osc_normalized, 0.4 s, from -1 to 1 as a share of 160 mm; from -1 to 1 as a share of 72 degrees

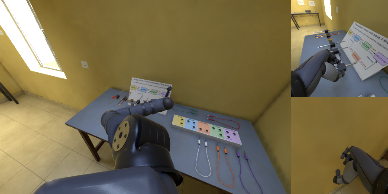R 451 -302 203, 68 19 -71, 26 -96 0, 25, tips 16 19 107, 16 74 107, 6 44 74, -10 41 66, -22 39 59. L 235 692 235, 35 48 -80, 82 -56 3, 8, tips 16 -30 124, 16 -61 125, 7 -45 63, -10 -43 56, -22 -42 51. Base. Head 82 36. Camera 62 87 768, 11 80 -59, 99 -14 0

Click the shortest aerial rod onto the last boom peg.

[0.000, 0.000, 0.000, 0.000, 0.000, 0.000, 0.47, 0.000, 0.000, 0.000, 0.000, 0.000, 0.000, 0.000, 0.000, 0.000, 0.000, 0.000, 0.000, 0.000, 0.000, 0.000, -0.180, 0.207, 0.008, -0.005, 0.017, 0.066, 1.00, 0.000, 0.000, 0.000, 0.000, 0.000, 0.000, 0.000, 0.000, 0.000, 0.000, 0.000, 0.000, 0.000, 0.000, 0.000, 0.000, 0.000, 0.000, 0.000, 0.000]
